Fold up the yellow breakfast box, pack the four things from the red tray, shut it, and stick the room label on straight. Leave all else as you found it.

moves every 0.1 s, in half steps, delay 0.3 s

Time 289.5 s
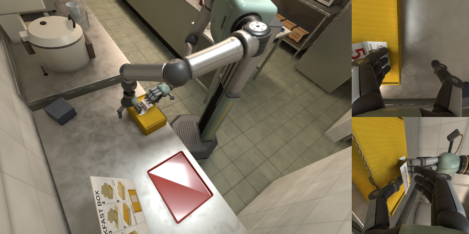C554 R491713429426534442473406479023t500476645i523517646m500516647r477516646e556672543 L463720407493600496422492438097t500558645i523445646m500443646r477446647e519607377

R506498505 Li500498500r500496500
R506500506 Lr500495500
R506500506t500501500
R508500506
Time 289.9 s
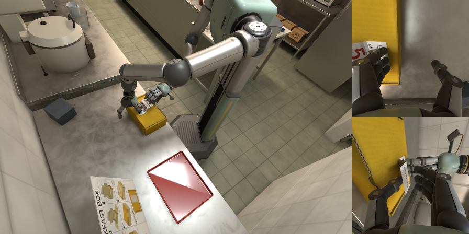C554 R491713429426534442473406479023t500476645i523517646m500516647r477516646e556672543 L463720406493600496422492438095t500558645i523444647m500445646r477445647e519607377

R508500506 Lr500495500
R508500506
R506500506t500500499
Lr500494500
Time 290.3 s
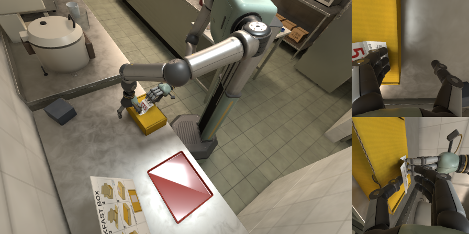C554 R493713430426535442473406479022t500476646i523517646m500516647r477516646e557672544 L463720406493600496422492438096t500558645i523444647m500444646r477445647e519607377

R503498503
R503496503t500502499 Li500499500
hold
Rt500503499
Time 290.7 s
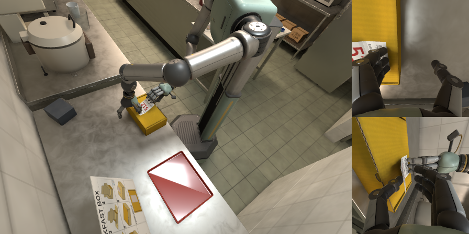C554 R494714431426535442473406479024t500475646i523517646m500516647r477516646e557672545 L462720406494600496422492438095t500558645i523443647m500444646r477445647e519607377

R503498503
hold
Rt500504498
Li500500501
R501498502 Lr500494499
R498498501 L508512504
